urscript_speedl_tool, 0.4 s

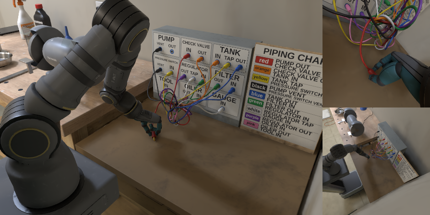R -32 533 721, 6 99 13, 100 -5 -8, 1, tips 13 30 104, 16 50 105, 5 37 56. Base. Camera 550, 0 51 86, 100 1 0

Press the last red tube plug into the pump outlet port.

speedl(in_tool([-0.018, -0.041, -0.034, -0.04, -0.04, 0.27]), a=5)
rq_move(255)
set_thumb([0.000, 0.000, 0.000])
set_index([0.000, 0.000, 0.000])
set_middle([0.000, 0.001, -0.004])
set_base([0.000, 0.000, 0.000])
